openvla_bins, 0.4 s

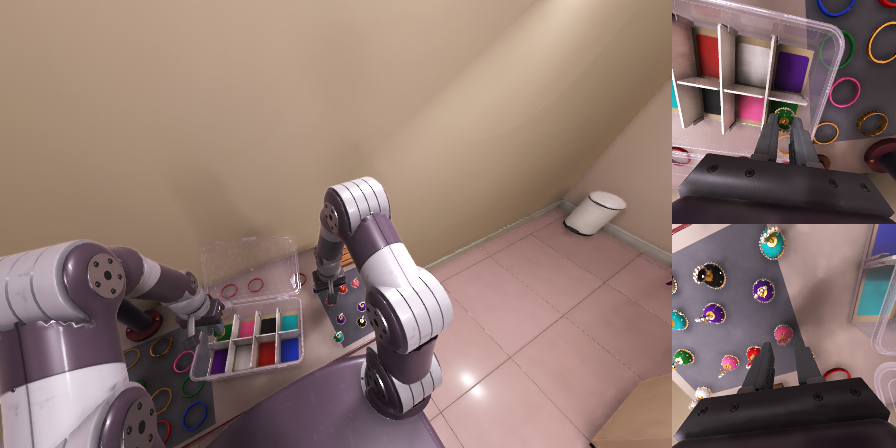R -22 237 767, 0 71 70, -95 21 -22, 30. L -350 302 649, 0 72 69, -99 11 -11, 19. Base. Camera 1615, 0 -72 -70

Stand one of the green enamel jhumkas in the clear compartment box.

127 139 139 128 128 128 82 128 153 152 128 128 128 0 128 128 128
